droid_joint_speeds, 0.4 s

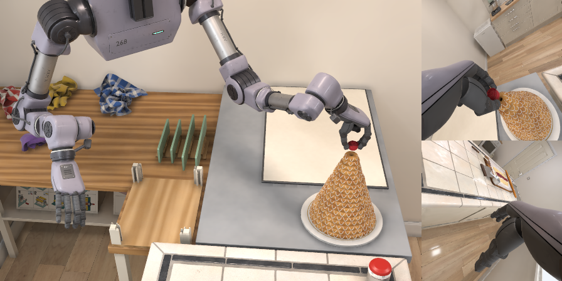R joints -20 22 135 -1 -79 9, 360 -379 252, 0 -29 -96, 100 0 0, 96, tips 15 -12 123, 26 105 124, 5 106 125, -16 106 122, -40 102 103. L joints 36 5 74 -30 -92 59, 609 406 300, 1 1 -100, -39 -92 -1, 23, tips 15 -27 124, 22 -65 125, 5 -65 126, -12 -42 57, -28 -39 52. Torso joints 717. Base. Camera 1483 -599 1253, -70 41 -59, 53 85 -3

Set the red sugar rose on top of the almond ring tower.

[0.00, 0.00, 0.00, 0.00, 0.00, 0.00, 0.00, 0.000, 0.000, 0.000, 0.000, 0.000, 0.000, 0.000, 0.000, 0.000, 0.000, 0.000, 0.000, 0.000, 0.000, 0.000, -0.04, -0.01, -0.06, -0.01, 0.08, 0.05, 0.91, 0.000, 0.000, 0.000, 0.000, 0.000, 0.000, 0.000, 0.003, -0.002, 0.000, 0.000, 0.000, 0.000, 0.000, 0.000, 0.000, 0.000, 0.000, 0.000]
